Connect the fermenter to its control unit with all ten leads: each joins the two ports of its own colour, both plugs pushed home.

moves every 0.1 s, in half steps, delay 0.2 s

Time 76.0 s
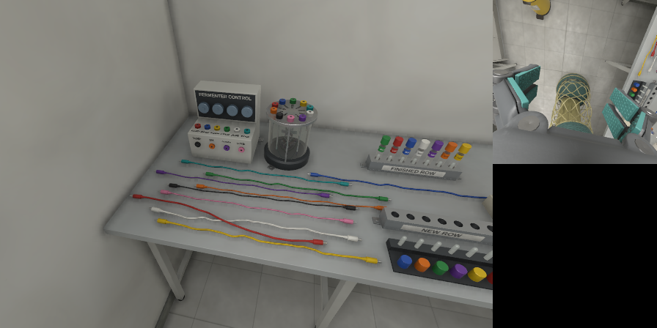C541 R551541219501600500531499595112e639437285

hold
B501500503
B504500510
B509500520
R497502497 B514500530
B518501539
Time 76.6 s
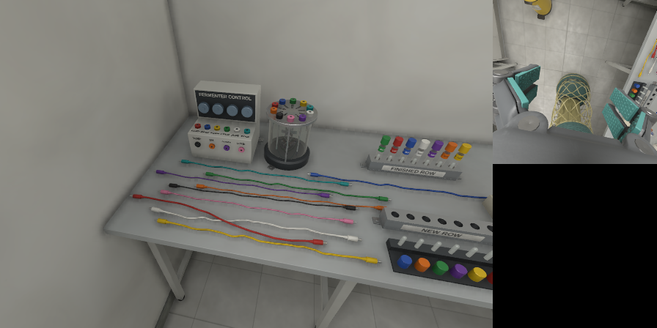C541 R550541216500600500529500596112e637437285

B521501548
B524501554
R500500498 B528502562
R499500498 B531502568
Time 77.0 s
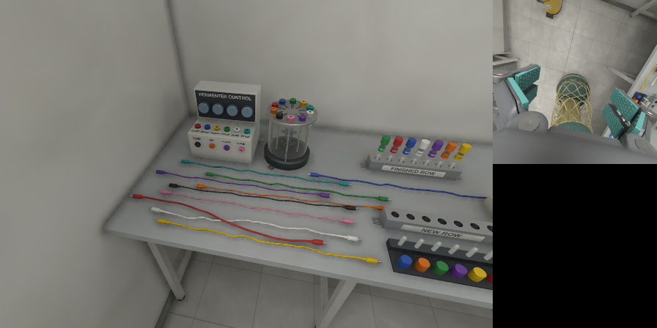C541 R542541199501600500517500599112e621437279

B533502571
B534502575
B535503578
B536503580
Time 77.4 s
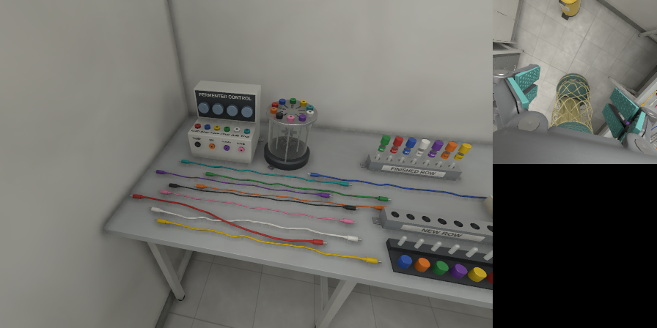C541 R533541168501600501496499600112e595437264

R501502496 B536503578
B535503576
B534503573
B532502569
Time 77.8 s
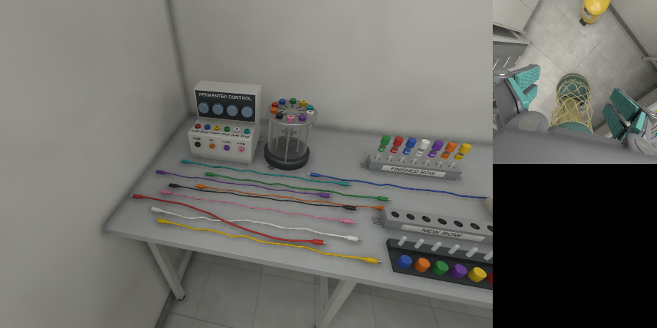C541 R532542131501600501471499596112e569437239

R500498500 B529502563
B526502558
B523502551
B520501543
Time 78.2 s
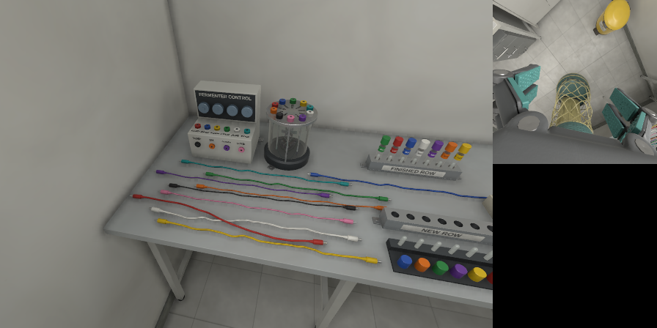C541 R538541101500600501452499588112e551437213

R500500502 B515501533
B511501525
B507501516
R501498504
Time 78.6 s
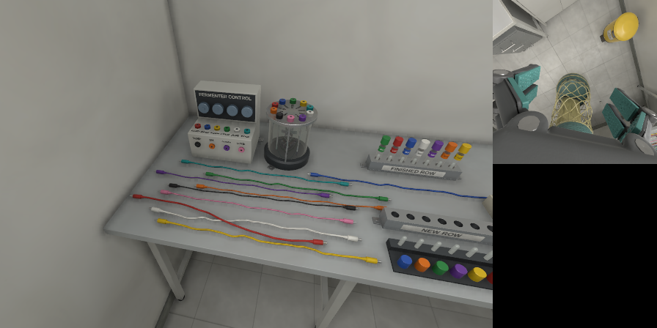C541 R544542084500600501442499581112e543437195

B501501499
B503501493
B506501486
B509501479
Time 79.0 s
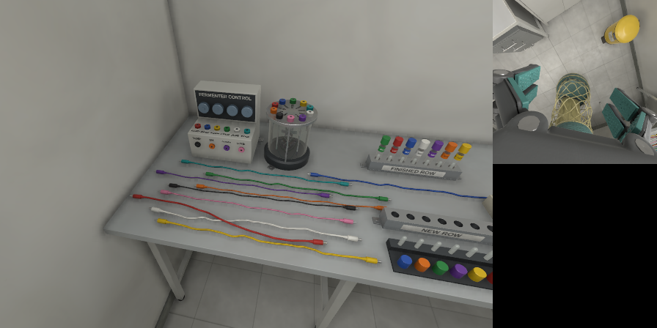C541 R544541083500600501441499581112e541437192

B511500473
B513500467
R500498502 B516500462
R498500500 B519500456
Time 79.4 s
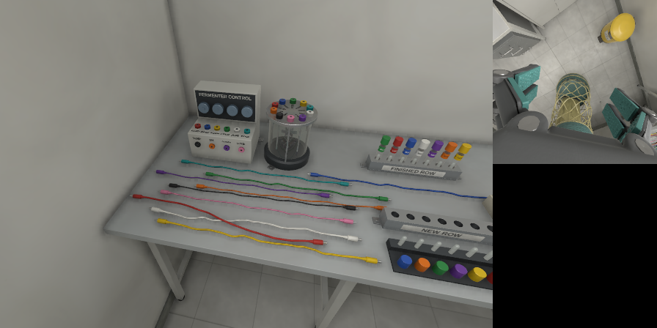C541 R533541087500600501446499584112e538437196

B521500450
B522499444
B524499439
R501498504 B527499435
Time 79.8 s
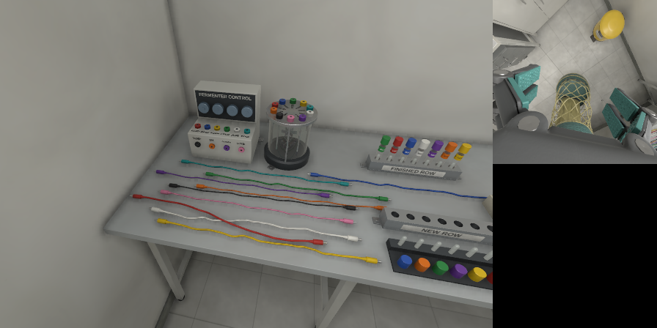C541 R513542096500600501457499590112e532437204

B529498430
B530498425
B531498424
B533497421
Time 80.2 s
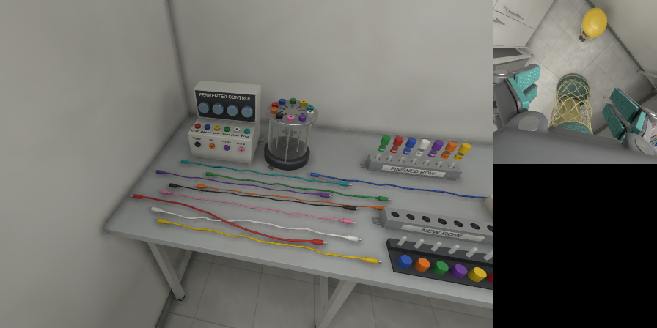C541 R486541116500600501475499597112e525437218

R500500500 B534497417
B535497417
B536496416
B537496414
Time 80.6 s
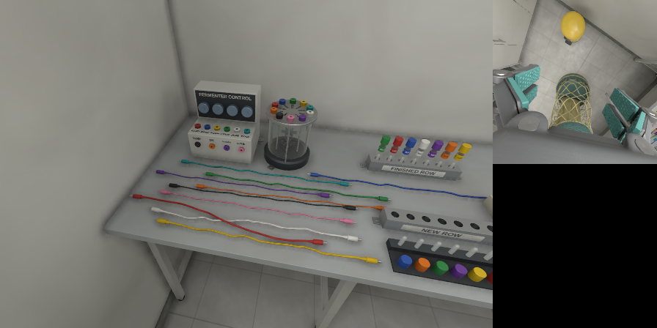C541 R460541147501600501498499600112e521437236

B537496415
B537496416
B537496416
B537496417
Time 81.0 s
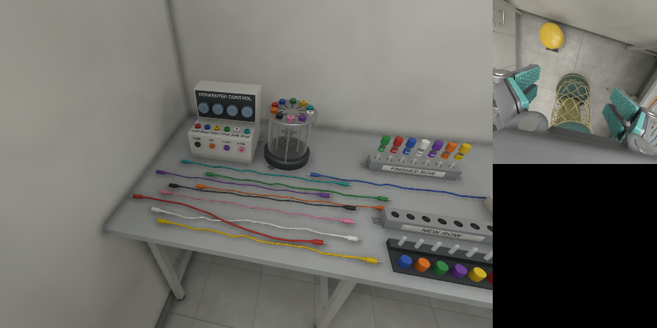C541 R439541188501600500524500597112e521437258

B537496418
B537496419
B536496420
B535496422
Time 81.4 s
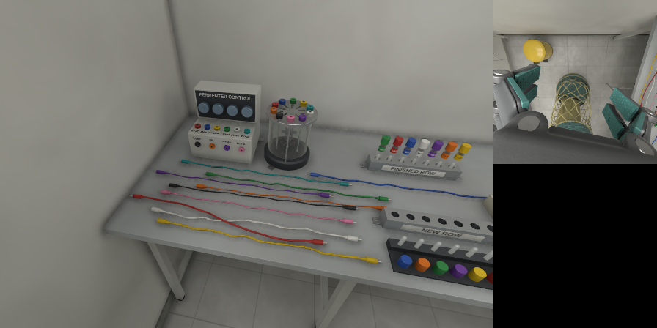C541 R430541233501600500549500587112e527437279

B535497425
B534497428
B532497428
B530497431
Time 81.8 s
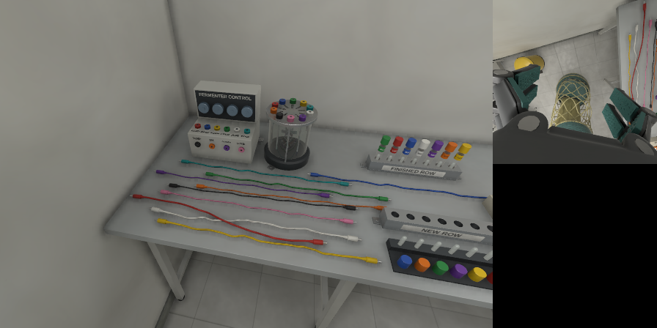C541 R431541276501600500568500573112e537437297

B529497435
B527497440
R499500498 B526497444
B524498449
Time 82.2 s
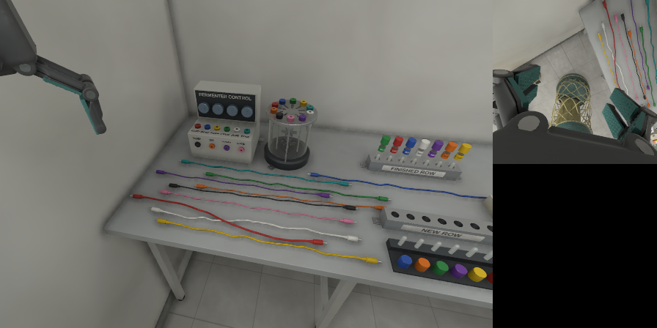C541 R442541312501600500582500557112e550437311

B522498455
B520498457
B517498462
B515498468
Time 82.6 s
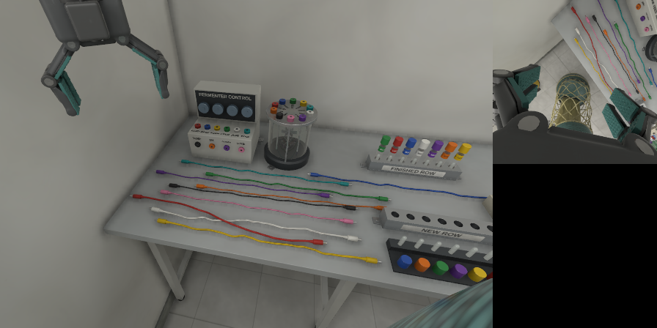C541 R454541338501600500591500542112e561437319

R499498498 B513498472
B510498478
R499500498 B508499483
R497500495 B506499487
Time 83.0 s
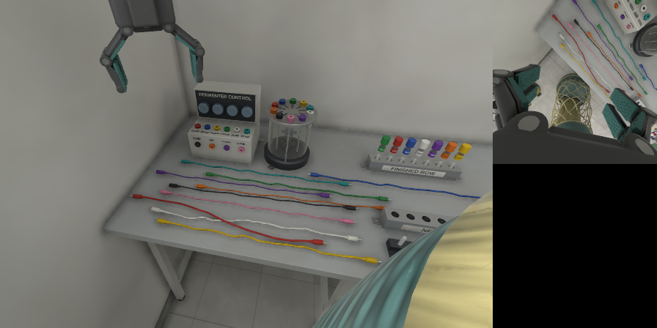C541 R464541353501600499594500533112e570437323

B503499492
hold
hold
hold
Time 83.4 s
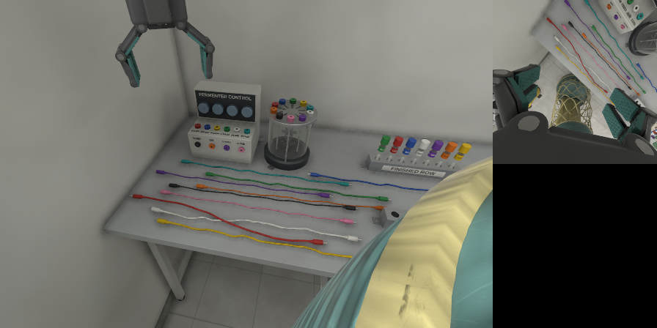C541 R467541357501600499595500530112e572437325

hold
hold
hold
hold
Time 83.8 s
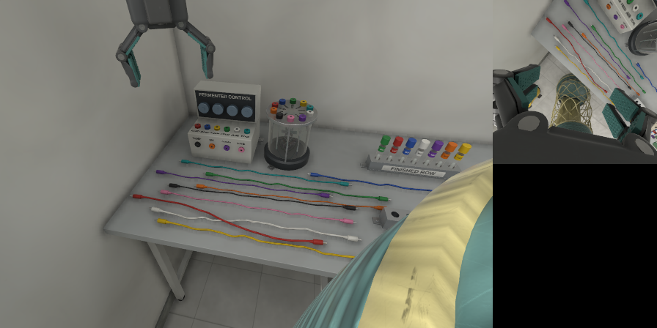C541 R467541357501600500595499530112e572437325

R503500505508502485460 B500500500
R506502510515504473460
R504502507518504467460
R506502510518506465460
